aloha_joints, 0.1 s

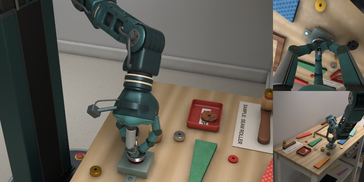R joints 29 25 67 -31 -65 -127, 486 -281 60, 0 0 -100, -26 97 0, 11, tips 0 -12 152, 13 7 152, -13 7 152. Torso joints 835. Base. Camera 853 -910 707, -42 72 -56, 86 51 0
[0.500, 0.444, 1.163, -0.540, -1.138, -2.223, 0.07, 0.000, -0.012, 0.152, 0.013, 0.007, 0.152, -0.013, 0.007, 0.152, 0.835, 0.000, 0.000, 0.000]

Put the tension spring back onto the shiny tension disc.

[0.499, 0.443, 1.165, -0.541, -1.137, -2.223, 0.11, 0.000, -0.015, 0.152, 0.014, 0.009, 0.152, -0.016, 0.009, 0.152, 0.835, 0.000, 0.000, 0.000]
